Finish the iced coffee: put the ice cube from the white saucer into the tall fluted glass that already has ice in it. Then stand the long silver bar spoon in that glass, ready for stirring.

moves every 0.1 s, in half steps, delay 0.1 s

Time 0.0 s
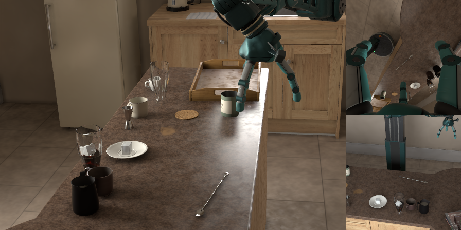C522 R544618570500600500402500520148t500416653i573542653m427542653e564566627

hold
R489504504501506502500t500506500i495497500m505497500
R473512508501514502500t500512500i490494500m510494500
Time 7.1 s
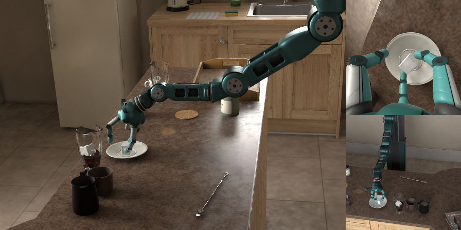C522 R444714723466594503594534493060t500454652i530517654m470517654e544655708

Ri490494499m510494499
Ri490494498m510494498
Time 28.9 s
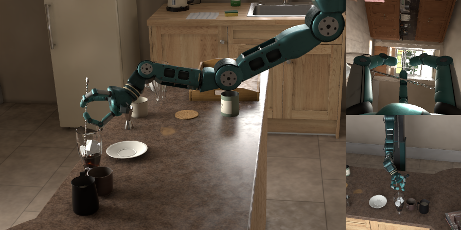C522 R419659672405507471480412543030t500477637i520512637m480512637e536644696

R550480516
R562472518
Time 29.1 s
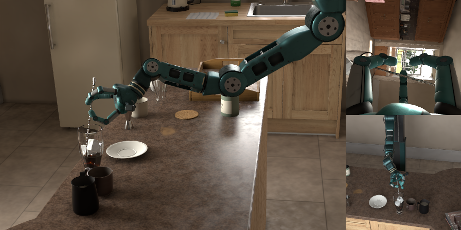C522 R424657674405507471480412543030t500477637i520512637m480512637e539650696

R569464520
R569462520
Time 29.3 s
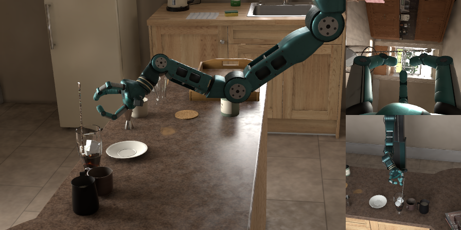C522 R431654676405507471480412543030t500477637i520512637m480512637e543656697

R557468518
R541478513
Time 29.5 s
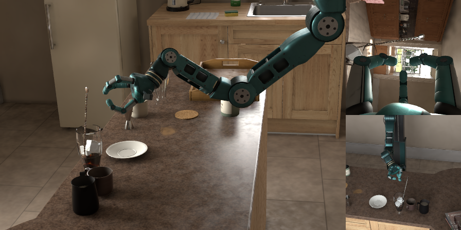C522 R438650678405507471480412543030t500477637i520512637m480512637e547661698

R522488507
hold
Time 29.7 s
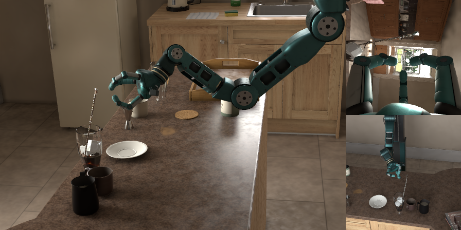C522 R442648679405507471481412543030t500477637i520512637m480512637e549663699

hold
hold
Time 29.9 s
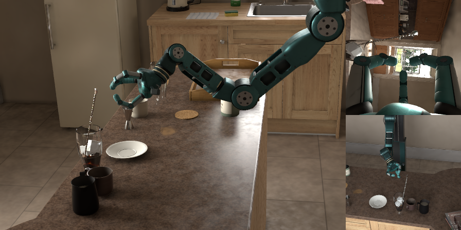C522 R442648680405507471480412543030t500477637i520512637m480512637e550663699

hold
hold
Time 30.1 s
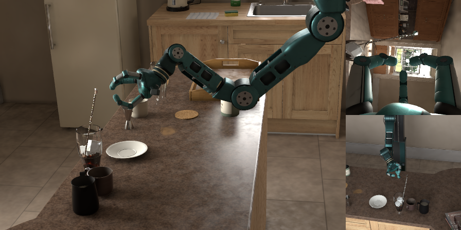C522 R442648679405507471481412543030t500477637i520512637m480512637e550663699

hold
hold
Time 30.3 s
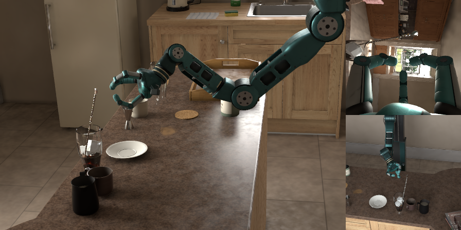C522 R442648679405507471481412543030t500477637i520512637m480512637e549663699

hold
hold
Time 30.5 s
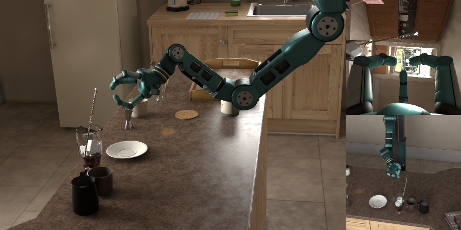C522 R442648679405507471481412543030t500477637i520512637m480512637e549663699

hold
hold
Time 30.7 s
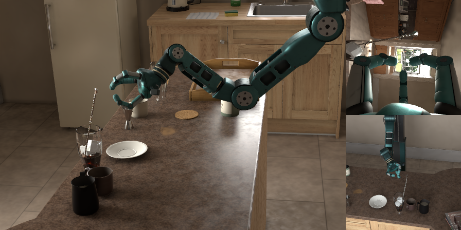C522 R442648679405507471481412543030t500477637i520512637m480512637e549663699

hold
hold
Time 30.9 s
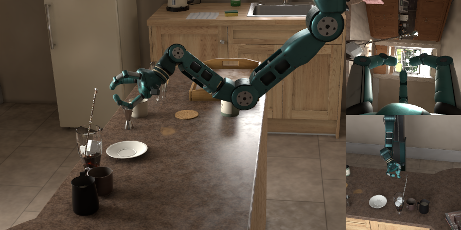C522 R442648679405507471481412543030t500477637i520512637m480512637e549663699

hold
hold
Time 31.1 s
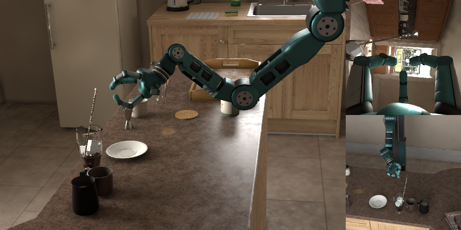C522 R442648679405507471481412543030t500477637i520512637m480512637e549663699

hold
hold
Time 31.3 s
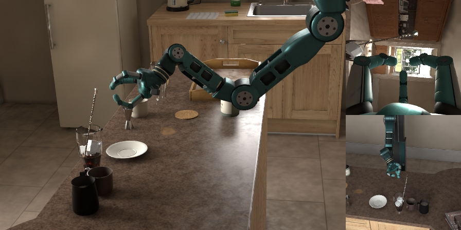C522 R442648679405507471481412543030t500477637i520512637m480512637e549663699

done
